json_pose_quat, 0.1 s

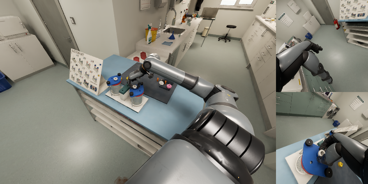R 531 -347 168, 1 0 -100, 71 70 1, 20, tips 16 27 124, 25 63 124, 6 64 124, -14 43 56. L 371 481 404, 0 0 -100, -100 0 0, 96, tips 17 13 122, 29 -106 123, 6 -107 125, -18 -107 121. Base. Head -38 45. Camera 114 -50 628, 56 -44 -71, -62 -79 0
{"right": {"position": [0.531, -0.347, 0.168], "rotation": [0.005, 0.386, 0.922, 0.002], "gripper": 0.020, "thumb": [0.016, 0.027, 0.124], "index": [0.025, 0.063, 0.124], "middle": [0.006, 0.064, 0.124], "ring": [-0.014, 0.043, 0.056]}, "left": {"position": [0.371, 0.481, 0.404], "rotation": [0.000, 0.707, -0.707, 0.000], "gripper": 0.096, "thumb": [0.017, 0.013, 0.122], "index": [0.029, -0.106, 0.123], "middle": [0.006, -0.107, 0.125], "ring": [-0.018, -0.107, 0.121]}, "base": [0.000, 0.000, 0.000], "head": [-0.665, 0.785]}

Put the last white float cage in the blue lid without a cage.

{"right": {"position": [0.531, -0.347, 0.167], "gripper": 0.018, "ring": [-0.013, 0.042, 0.057]}, "base": [0.000, 0.000, -0.001], "head": [-0.663, 0.785]}
